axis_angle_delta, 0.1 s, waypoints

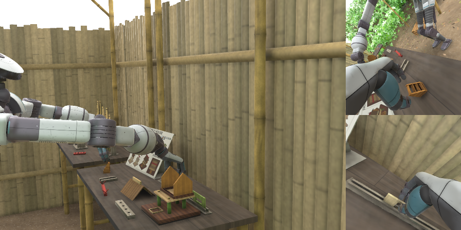R 928 197 72, 5 1 -100, 97 22 5, 11, tips 21 43 153, 34 74 154, 9 73 154. L 575 675 104, 33 -4 -94, 14 99 0, 56, tips 21 -20 153, 33 -96 155, 9 -96 154. Base. Camera 535 -1655 672, 20 97 -13, 98 -21 -3

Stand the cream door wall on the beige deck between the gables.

right position: 0.0 0.0 0.1; rotation: -0.64 0.77 -0.06 0.4; gripper: 0.0; thumb: 0.0 0.6 0.0; index: 0.0 -0.6 0.0; middle: 0.0 -0.6 0.0
left position: 0.0 -0.1 0.0; gripper: 5.6; thumb: 0.0 0.0 0.0; index: 0.0 0.0 0.0; middle: 0.0 0.0 0.0
base: 0.0 0.0 0.1
